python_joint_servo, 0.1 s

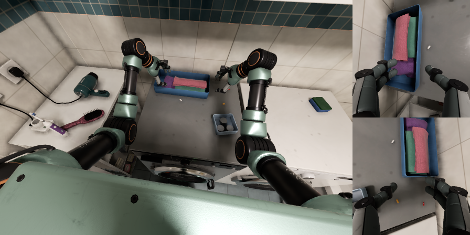R joints 39 -2 85 22 -98 5, 667 -133 1012, 38 40 -84, 91 -2 41, 58, tips 0 -38 145, 12 37 146, -12 37 146. L joints 40 1 83 25 -98 3, 671 149 1013, 37 -41 -83, -91 1 -41, 58, tips 0 38 145, 12 -37 146, -12 -37 146. Torso joints 739. Base. Head 9 57. Camera 124 10 1486, 53 8 -84, 15 -99 0
right.servo_j([0.684, -0.031, 1.478, 0.384, -1.718, 0.084])
right.gripper.move(0.058)
right.move_thumb(0.000, -0.038, 0.145)
right.move_index(0.012, 0.037, 0.146)
right.move_middle(-0.012, 0.037, 0.146)
left.servo_j([0.700, 0.018, 1.449, 0.444, -1.713, 0.054])
left.gripper.move(0.058)
left.move_thumb(0.000, 0.038, 0.145)
left.move_index(0.012, -0.037, 0.146)
left.move_middle(-0.012, -0.037, 0.146)
torso.move(0.739)
base.move(0.000, 0.000, 0.000)
head.move(0.149, 1.001)

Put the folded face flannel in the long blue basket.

right.servo_j([0.555, 0.073, 1.698, 0.514, -1.765, 0.108])
right.gripper.move(0.060)
right.move_thumb(0.000, -0.039, 0.145)
right.move_index(0.012, 0.038, 0.146)
right.move_middle(-0.012, 0.038, 0.146)
left.servo_j([0.564, 0.115, 1.680, 0.561, -1.758, 0.095])
left.gripper.move(0.059)
left.move_thumb(0.000, 0.039, 0.145)
head.move(0.147, 1.000)
